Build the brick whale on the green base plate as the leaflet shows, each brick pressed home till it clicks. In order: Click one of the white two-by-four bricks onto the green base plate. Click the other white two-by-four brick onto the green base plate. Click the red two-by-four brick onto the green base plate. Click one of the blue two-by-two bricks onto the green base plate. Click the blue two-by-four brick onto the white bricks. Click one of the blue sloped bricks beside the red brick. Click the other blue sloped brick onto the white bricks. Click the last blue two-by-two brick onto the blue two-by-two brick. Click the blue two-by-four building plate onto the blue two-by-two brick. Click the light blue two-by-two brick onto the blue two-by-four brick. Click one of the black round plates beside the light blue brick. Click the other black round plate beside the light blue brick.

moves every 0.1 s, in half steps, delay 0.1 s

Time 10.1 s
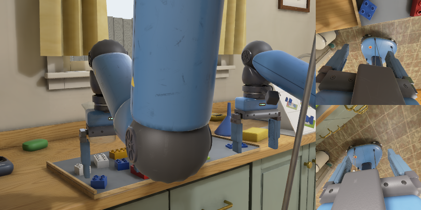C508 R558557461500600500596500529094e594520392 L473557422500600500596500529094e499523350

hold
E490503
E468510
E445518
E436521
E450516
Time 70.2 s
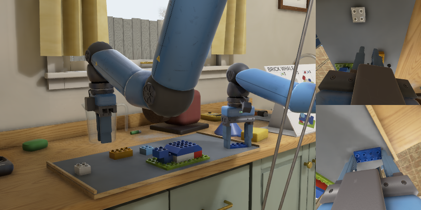C508 R562571521500600500597500524063e606524455 L454555482501600500463501593021e498512419

L413520507502514501500
L449528504
L486532503
L502520501499500502500
hold
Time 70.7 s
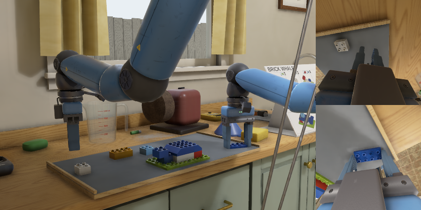C508 R562571521500600500597500524063e606524455 L439562483501600500471500596021e491508422

hold
hold
R497470498500488500500
R490442493500474500500
R465434476502456501500 L501500498
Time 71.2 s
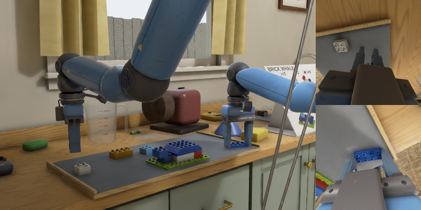C508 R561567520500600500595500530063e605524456 L439562483500600500471500596021e491508422

R437440457503438502500
R417464444503426502500
R406490436500418500500
R402500434498414499500
R404502435498412499500
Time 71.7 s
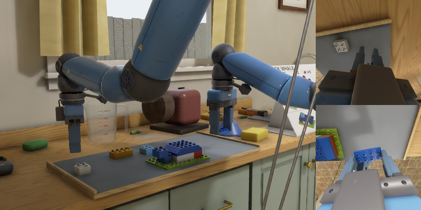C508 R541557507499600502556499583063e599523457 L440562483500600500471500596021e491509422

R404502435498412499500
R403500432497412498500
R403500432498416499500
R404500435500420500500
R408500440499428502500
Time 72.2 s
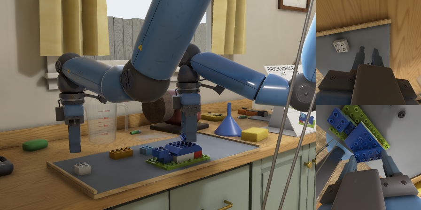C508 R514557488500600500476500597063e583519459 L440562483500600500471500596021e491509422

R417502444499442502500
R439506459499462502500
R464510475500480500500
R483506489500492500500
hold
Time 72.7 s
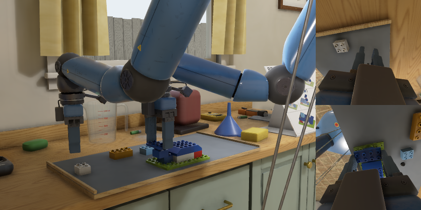C508 R497558477501600500440500580063e573515458 L439562483500600500471500596021e491509422

R502500501499500502500
hold
R500500500
R498502499
R497504501
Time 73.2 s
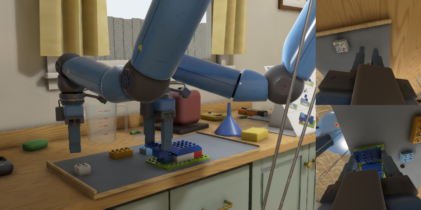C508 R497558477500600500440500580063e573516458 L440562483500600500471500596021e491509422

R499504502
R502504501
R503504499
hold
hold
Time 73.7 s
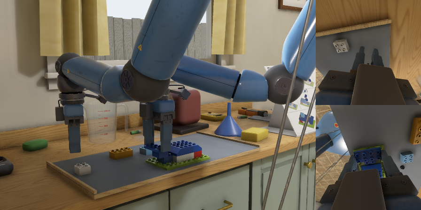C508 R497559477500600500440500580063e573516458 L439562483500600500471500596021e491509422

R503508499
R503512499
R503510499
R503508499
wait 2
R503504499
R503502499500500500510
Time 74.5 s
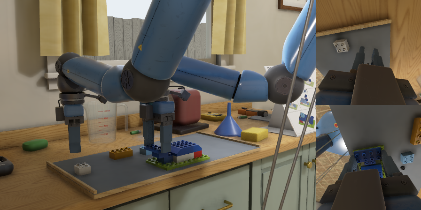C508 R497560477500600500440500580063e573516458 L440562483500600500471500596021e491509422

R503500499500500500509
hold
hold
hold
hold
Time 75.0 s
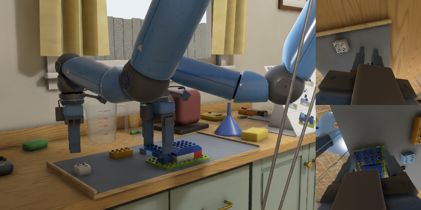C508 R497560477500600500440500580072e573516458 L440562483500600500471500596021e491509422

hold
hold
R498476506
R495458518500500500476
R486466553500496500500
R478484586501494498500
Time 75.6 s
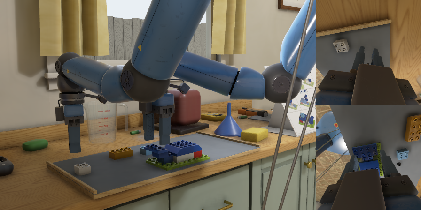C508 R495554483500600500439500579048e570514460 L440562483500600500471500596021e491509422

R472496602500492500500
R473504600500492500500
R477524584500494500500
R483542561500494500500
R492542533
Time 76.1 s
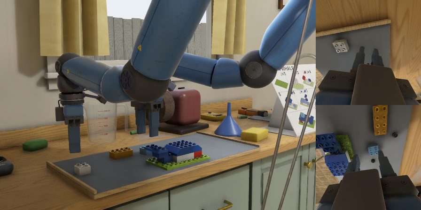C508 R489559507501600499433501575048e560505472 L439562483500600500471500596021e491509422

R499534509
R501520498
R499508497502500501500
hold
R501500498
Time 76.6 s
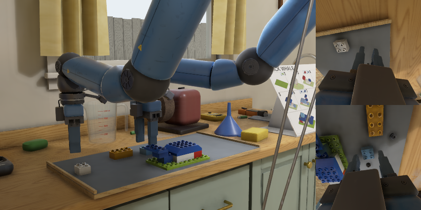C508 R488564508500600500433500574048e560505473 L440562483500600500471500596021e491509422

hold
R500502500
R500516500
R501530498
R501530498
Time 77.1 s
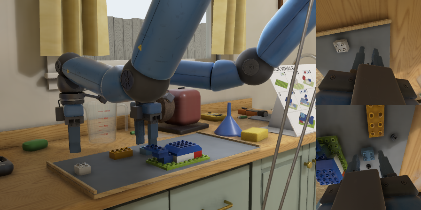C508 R488567508500600500433500574048e560505473 L440562483500600500471500596021e491509422

R500518500
R500508500
hold
hold
R500498500500500500473
hold
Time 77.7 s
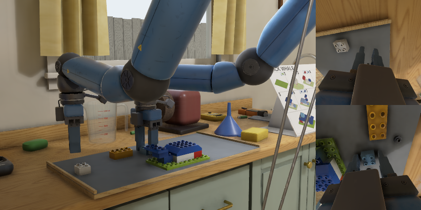C508 R488570508500600500433500574048e560505473 L440562483500600500471500596021e491509422

hold
hold
hold
hold
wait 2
R501474498
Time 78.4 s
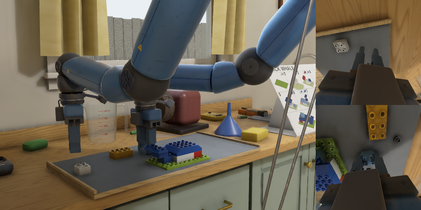C508 R488570508500600500433500574030e560505473 L439562483500600500471500596021e491509422

R505448496
R522436486500502500500
R545438470500504500500
R567460454500508500500
R581486444499510497500
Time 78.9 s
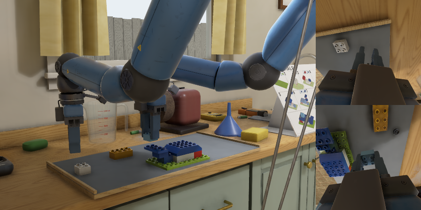C508 R495556504499600500435499576030e569512468 L439562483500600500471500596021e491509422

R584498443499508497500
R575502449498506499500
R551508464498504499500
R528512480
R513508492
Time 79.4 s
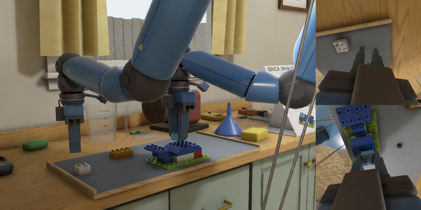C508 R513556491500600500440500580030e584520460 L440562483500600500471500596021e491509422

R504504498
hold
hold
R501500498
R501502498
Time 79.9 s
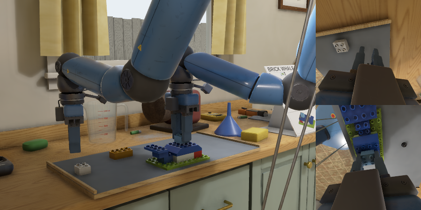C508 R514557490500600500440500580030e585520459 L439562483500600500471500596021e491509422

R500506500
R500508500
R500508500
R500510500
R500516500
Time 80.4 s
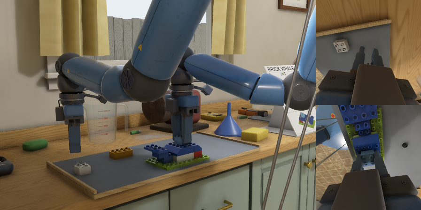C508 R514558490500600500440500580030e585520459 L440562483500600500471500596021e491508422

R500518500
R502514501
hold
hold
R500508500
R500502500500500500510
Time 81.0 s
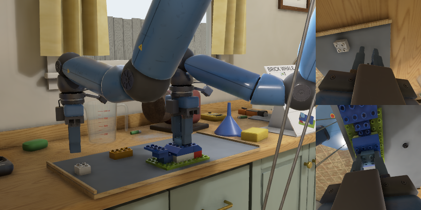C508 R514559490500600500440500580030e585520459 L440562483500600500471500596021e491509422

R500500500500500500509
hold
hold
hold
hold
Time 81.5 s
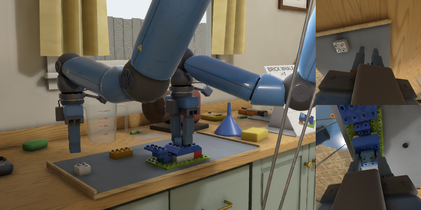C508 R514559490500600500440500580039e585520459 L439562483500600500471500596021e491509422

hold
hold
R499472502502500504500
R494448508504500508486
R476456539502494504500
R457476575498488496500
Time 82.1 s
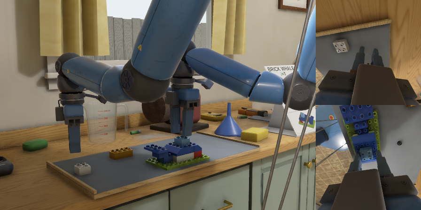C508 R512551494497600502438496579039e582519461 L440562483500600500471500596021e491509422

R447494592497484493500
R447510590498482496500
R459538569500484500500
R475560544502488501500
R491556520
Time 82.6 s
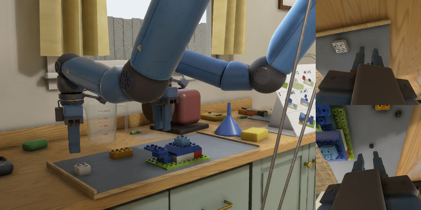C508 R500558515500600499428501569025e568510474 L439562483500600500471500596021e491509422

R499540504
R501522498
hold
hold
hold
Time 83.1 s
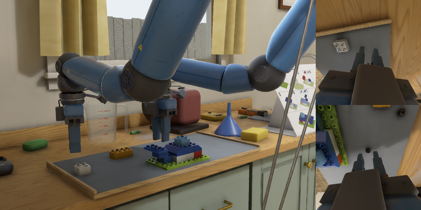C508 R500563516500600500427500569025e568510474 L440562483500600500471500596021e491509422

R501516498500500500488
R501528498
R501528498
R500520500
R500514500
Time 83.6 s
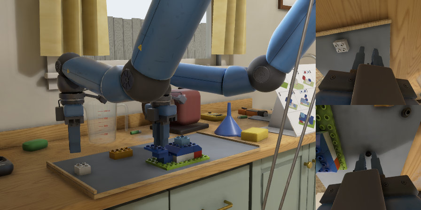C508 R500569515500600500427500569013e568510474 L440562483500600500471500596021e491509422

R500508500
hold
R500500500500500500487
hold
hold
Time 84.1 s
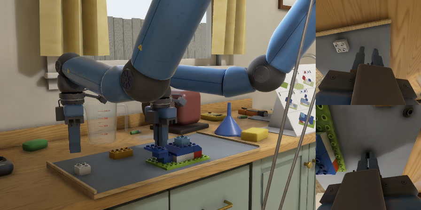C508 R500570515500600500427500569008e568510474 L440562483500600500471500596021e491509422

hold
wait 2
R501474498500490500500
R507446493500478500500
R527434477500458500500
R547436459500440500500
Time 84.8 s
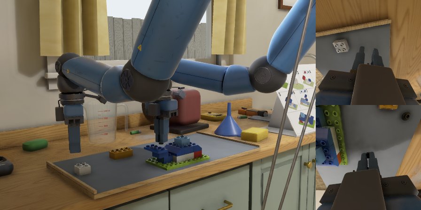C508 R502560513500600500416499554008e571512472 L439562483500600500471500596021e491509422

R562460448500438500500
R567488444499444497500
R549506453499462497500
R524510468498480499500
R508508484
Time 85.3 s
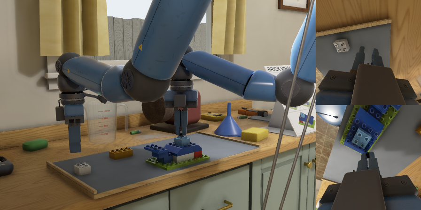C508 R516556501500600500401500515008e583519463 L440562483500600500471500596021e491509422

hold
hold
hold
R501502496
R501504496
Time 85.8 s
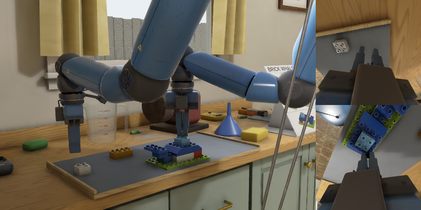C508 R516557500500600500401500514008e584519463 L439562483500600500471500596021e491509422

R501504496
R499504497
R500502500
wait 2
R499502502
R500508500
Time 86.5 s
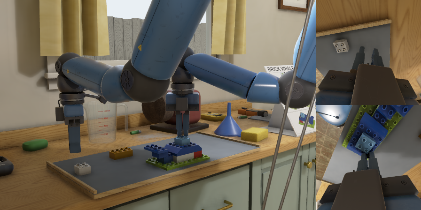C508 R516558499500600500401500514008e584519463 L439562483500600500471500596021e491509422

R500512500
R500512500
hold
hold
R500504500
R500500500500500500510
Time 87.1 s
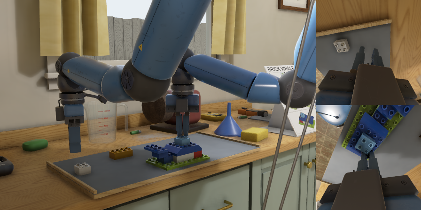C508 R516559499500600500401500514008e584519463 L440562483500600500471500596021e491509422

hold
hold
hold
hold
hold
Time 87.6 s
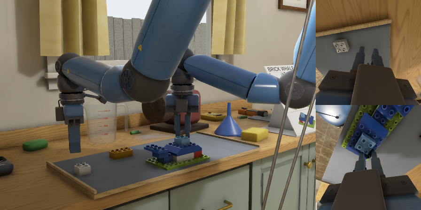C508 R516559499500600500401500514018e584519463 L440562483500600500471500596021e491509422

R512484515 L518496520
R526472537 L540492541
R546478565 L560494562
R563492586 L574498576
R569498595 L579500583
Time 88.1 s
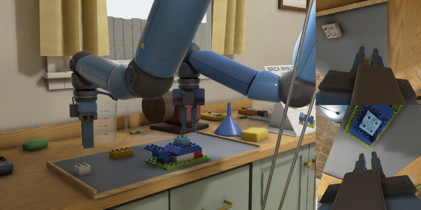C508 R525555513500600500401500514018e586519467 L451561496500600500471500596021e495506429

R566502595500500500540 L579500580
R562510587501500498540 L573500574
R553520575501500498540 L565504565
R534528547503500499540 L545510547
R514532522503500499540 L527514528
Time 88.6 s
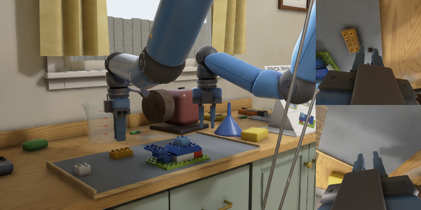C508 R540559534500600500401500514039e589518474 L470562515500600499471501596021e500499441

R504522505500500500531 L512510511
hold
hold
hold
hold
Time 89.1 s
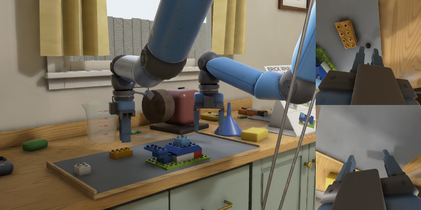C508 R541562535500600500401500514070e590518474 L471564516500600500471500596021e501499442

hold
L501514498500500500492
L501526498
L501528498
L501520498
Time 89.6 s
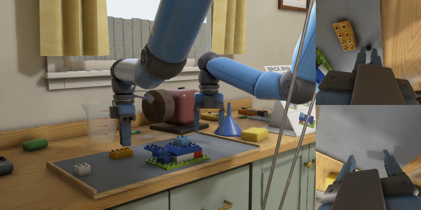C508 R541562535500600500401500514070e590518474 L472568516500600500471500596013e501498443

L500512500
L500508500
hold
hold
L500500500500500500487
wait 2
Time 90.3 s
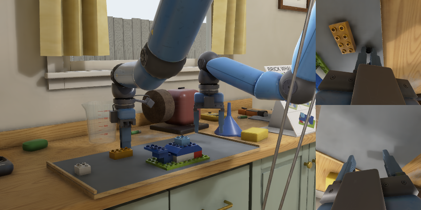C508 R541562535500600500401500514070e590518474 L472570516500600500471500596013e501498443

hold
hold
hold
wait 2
L500472500
L503442499
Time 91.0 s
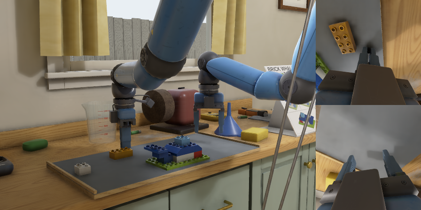C508 R541562535500600500401500514070e590518474 L472568516500600500471500596008e501499442

L508416496500502500500
L519404489500506500500
L551426474500514500500
L584462458498520499500
L597486450498522499500
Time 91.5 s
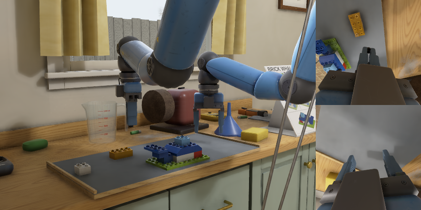C508 R541562535500600500401500514070e590518474 L482548511500600501481499598008e507506436

L602496448500524500500
L602500448503524499500
L602502448506524502500
L604502450509524501500
L600504452507524500500
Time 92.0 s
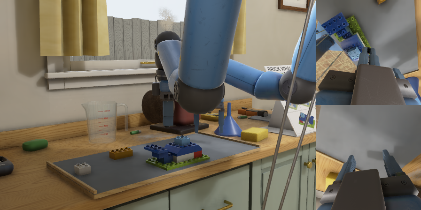C508 R541562535500600500401500514070e590518474 L511548497499600506503494600008e520517419

L583520455498518499500
L563536463491512499500
L532540481489508498500
L504538493491502499500
L496522499
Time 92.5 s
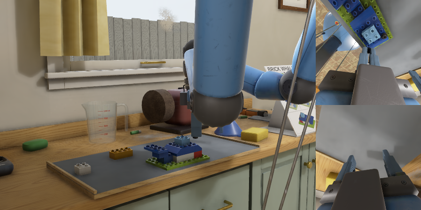C508 R541562535500600500401500514070e590518474 L524556489500600500514500599008e524520412

hold
hold
L501500498
hold
L500502500
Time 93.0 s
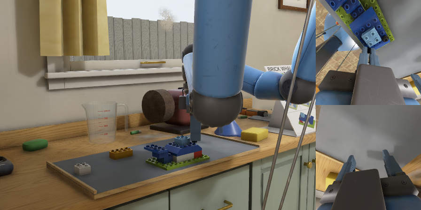C508 R541562535500600500401500514070e590518474 L524557489500600500514500599008e524520412

L497504501
L496504499
L498504499
hold
hold
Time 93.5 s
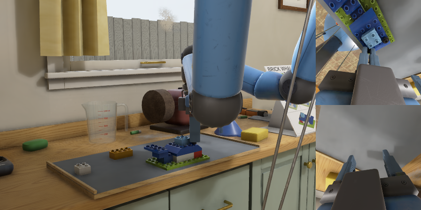C508 R541562535500600500401500514070e590518474 L524558489500600500514500599008e524520411

L502502501498500499500
L502504501
L500510500
L500514500
L500510500
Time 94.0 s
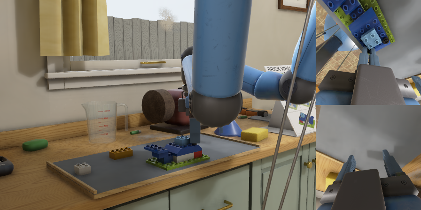C508 R541562535500600500401500514070e590518474 L524559489500600500514500599008e524520412

hold
hold
hold
L500504500
L500502500500500500510
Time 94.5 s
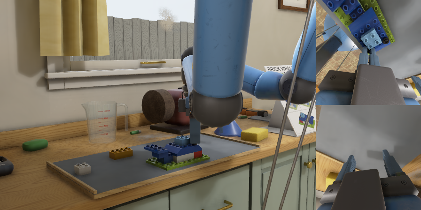C508 R541562535500600500401500514070e590518474 L524559489500600500514500599008e524520412

L500500500
hold
hold
hold
hold
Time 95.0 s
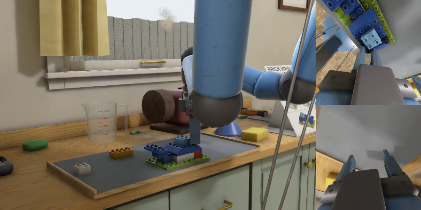C508 R541562535500600500401500514070e590518474 L524559489500600500514500599018e524520411

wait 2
L489474495504500501500
L473454489509500501500
L439464473509500501500
L408484455508500503500
L392494449
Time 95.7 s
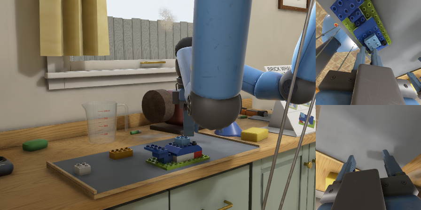C508 R541562535500600500401500514070e590518474 L514552485499600506514494599018e521521405

L390498448502500504500
L390502448
L392502449499500504540
L398500451498500503540
L408500455498500503540
